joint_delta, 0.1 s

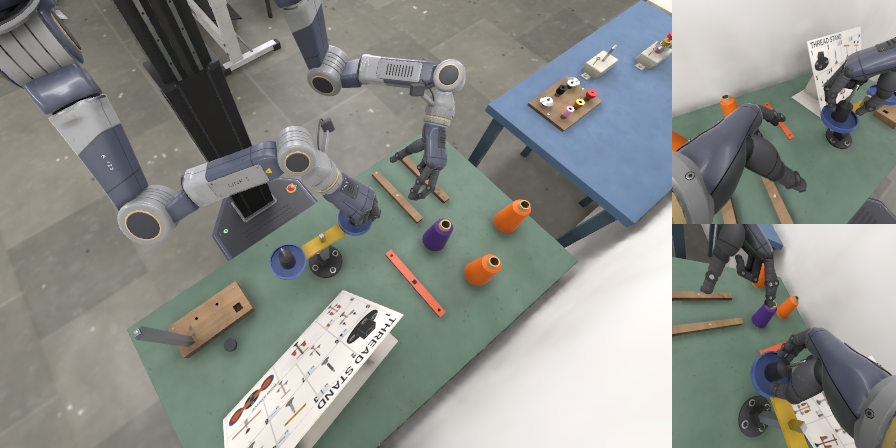R joints 1 41 -65 86 19 -71 31, 455 117 212, 0 -1 -100, 80 60 0, 40, tips 15 19 125, 24 74 126, 6 74 126, -10 40 66, -22 39 59. L joints 53 21 -21 81 58 -93 -28, 454 274 203, -16 -59 -79, -96 26 0, 96, tips 15 11 124, 24 -103 125, 6 -104 125, -10 -40 66, -22 -39 60. Torso joints 692. Base. Camera 699 -112 900, -33 23 -92, 61 79 -1

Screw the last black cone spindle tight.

R553548476456731579190500t500500500i500500500m500499500r500500500l501500501 L500500500499500500499500t500499500i500498500m500500500r500500500l500500500 B500500500
